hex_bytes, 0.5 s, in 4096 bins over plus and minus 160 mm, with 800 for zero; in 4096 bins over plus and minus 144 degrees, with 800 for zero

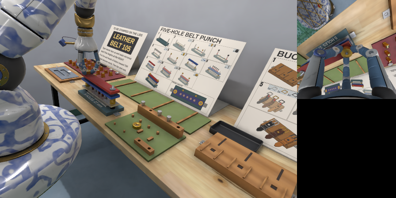R -245 276 788, 0 100 0, 30 1 95, 22, tips 0 -18 146, 16 10 146, -18 9 146. Base. Camera 386, 4 44 90, 99 -10 0

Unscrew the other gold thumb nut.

8007F97FE8017FC46DF2C80080080080A7EB7FF800800800800800800
